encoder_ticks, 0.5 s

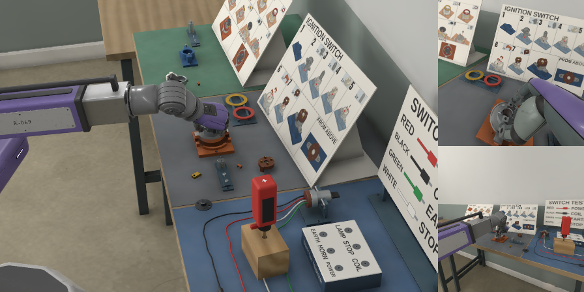R joints -8 97 88 33 -66 -10, 676 212 49, -16 42 -89, 93 36 0, 22, tips 15 17 122, 15 72 123, 6 37 87, -9 32 78, -18 32 70. Torso joints 513. Base. Camera 1029 -1370 1153, -17 79 -58, 98 19 -3
1962,3151,88,2419,1302,1935,22,15,17,122,15,72,123,6,37,87,-9,32,78,-18,32,70,513,0,0,2048

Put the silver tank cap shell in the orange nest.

1962,3151,88,2419,1302,1935,4,16,37,117,17,51,119,7,35,83,-9,31,74,-16,31,66,514,0,0,2048
